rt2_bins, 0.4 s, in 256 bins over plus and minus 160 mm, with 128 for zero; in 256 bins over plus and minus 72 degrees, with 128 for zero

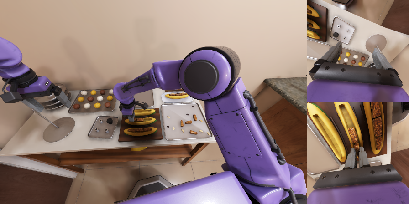R 478 31 81, 0 0 -100, -96 27 0, 13. L 480 320 265, 0 0 -100, 0 100 0, 94. Base. Camera 127 -17 591, 65 -15 -74, -22 -98 0

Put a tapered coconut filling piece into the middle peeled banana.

0 128 128 123 128 128 128 179 128 128 128 128 128 128 0 128 128 128
